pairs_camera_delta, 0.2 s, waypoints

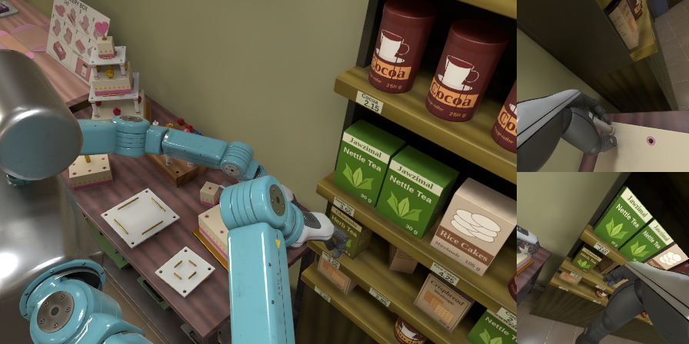R 75 146 740, -3 73 68, 90 -28 34, 96, tips 15 -12 123, 21 106 124, 4 106 125. L 53 125 1196, 1 72 69, -100 -4 5, 27, tips 15 -27 124, 24 -69 125, 6 -69 125. Base. Camera 1007, 3 -73 -68

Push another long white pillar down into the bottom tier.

R: position x=+0 y=+0 z=+0 | L: position x=+0 y=+0 z=+0 grip=+1 thumb thumb_x=+0 thumb_y=+0 thumb_z=+0 index index_x=+0 index_y=+0 index_z=+1 middle middle_x=+1 middle_y=+1 middle_z=+0 | base forward=+0 left=+0 turn_left=+0.0
